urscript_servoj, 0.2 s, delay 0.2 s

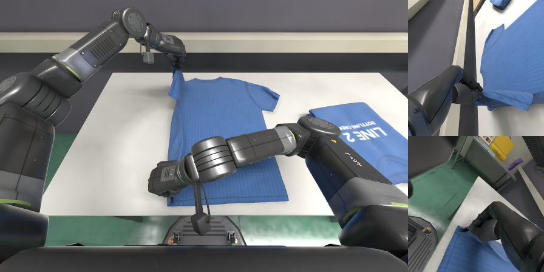R joints 68 15 -82 134 55 -70 25, 206 101 91, 0 6 -100, 1 100 6, 0, tips 13 41 124, 22 48 125, 3 49 126, -13 47 122, -27 49 110. L joints 89 28 -73 64 93 -56 -45, 674 107 186, 34 2 -94, -32 94 -10, 0, tips 14 -41 125, 23 -51 126, 3 -51 125, -13 -47 122, -28 -49 109. Torso joints 256. Base. Head 0 52. Camera 103 1 533, 56 0 -83, 0 -100 0
servoj([1.1947, 0.2609, -1.4383, 2.3362, 0.9615, -1.2284, 0.4434]) # right
rq_move(255) # right
set_thumb([0.013, 0.041, 0.124]) # right
set_index([0.022, 0.048, 0.125]) # right
set_middle([0.003, 0.049, 0.126]) # right
set_ring([-0.013, 0.047, 0.122]) # right
set_little([-0.027, 0.049, 0.110]) # right
servoj([1.5527, 0.4850, -1.2768, 1.1177, 1.6175, -0.9812, -0.7852]) # left
rq_move(255) # left
set_thumb([0.014, -0.041, 0.125]) # left
set_index([0.023, -0.051, 0.126]) # left
set_middle([0.003, -0.051, 0.125]) # left
set_ring([-0.013, -0.047, 0.122]) # left
set_little([-0.028, -0.049, 0.109]) # left
set_torso([0.256])
set_base([0.000, 0.000, 0.0000])
set_head([0.0015, 0.9064])

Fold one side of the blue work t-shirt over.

servoj([1.1890, 0.2824, -1.4352, 2.3509, 0.9607, -1.2184, 0.4370]) # right
set_thumb([0.021, 0.082, 0.099]) # right
set_index([0.018, 0.024, 0.112]) # right
set_middle([0.006, 0.035, 0.118]) # right
servoj([1.5546, 0.4635, -1.2822, 1.1149, 1.6009, -0.9754, -0.7762]) # left
rq_move(254) # left
set_thumb([0.017, -0.064, 0.116]) # left
set_index([0.020, -0.036, 0.119]) # left
set_middle([0.004, -0.044, 0.122]) # left
set_base([0.000, 0.000, 0.0001])
set_head([0.0015, 0.9052])
